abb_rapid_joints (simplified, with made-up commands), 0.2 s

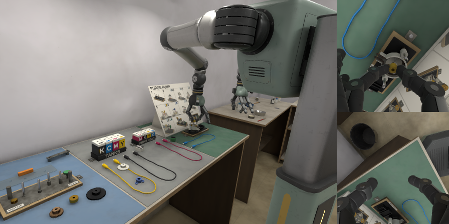R joints 107 56 -125 115 -67 0 -24, 463 -313 147, 1 0 -100, -98 18 -1, 50, tips 0 -35 145, 23 103 129, 0 33 147, -23 101 131. L joints 90 4 -111 82 -69 3 39, 512 -21 93, 0 0 -100, 65 76 0, 8, tips 0 14 145, 23 -81 144, 0 -12 146, -23 -81 144. Torso joints 826. Base. Camera -362 702 427, 82 -51 -26, -51 -86 7
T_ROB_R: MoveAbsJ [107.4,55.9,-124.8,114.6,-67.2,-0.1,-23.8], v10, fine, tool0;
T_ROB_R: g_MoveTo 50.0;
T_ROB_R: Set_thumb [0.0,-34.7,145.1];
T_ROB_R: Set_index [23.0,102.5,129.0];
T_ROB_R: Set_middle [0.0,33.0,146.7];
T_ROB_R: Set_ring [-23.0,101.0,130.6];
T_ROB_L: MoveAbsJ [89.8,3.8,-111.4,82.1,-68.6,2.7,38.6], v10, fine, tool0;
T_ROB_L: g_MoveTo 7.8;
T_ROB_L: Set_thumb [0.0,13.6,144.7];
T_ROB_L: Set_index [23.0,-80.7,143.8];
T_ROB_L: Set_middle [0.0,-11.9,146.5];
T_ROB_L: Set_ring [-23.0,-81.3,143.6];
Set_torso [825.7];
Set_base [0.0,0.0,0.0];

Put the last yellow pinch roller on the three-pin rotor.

T_ROB_R: MoveAbsJ [107.4,55.9,-124.8,114.7,-67.2,-0.2,-23.7], v10, fine, tool0;
T_ROB_R: g_MoveTo 50.1;
T_ROB_R: Set_thumb [0.0,-35.1,145.1];
T_ROB_R: Set_index [23.0,102.6,128.9];
T_ROB_R: Set_middle [0.0,33.1,146.7];
T_ROB_R: Set_ring [-23.0,102.9,128.8];
T_ROB_L: MoveAbsJ [88.4,3.6,-112.1,81.3,-67.4,1.2,38.3], v80, fine, tool0;
T_ROB_L: g_MoveTo 0.0;
T_ROB_L: Set_thumb [0.0,8.7,142.7];
T_ROB_L: Set_index [23.0,-79.0,144.6];
T_ROB_L: Set_middle [0.0,-3.4,143.5];
T_ROB_L: Set_ring [-23.0,-79.0,144.5];
Set_base [0.1,0.0,0.0];
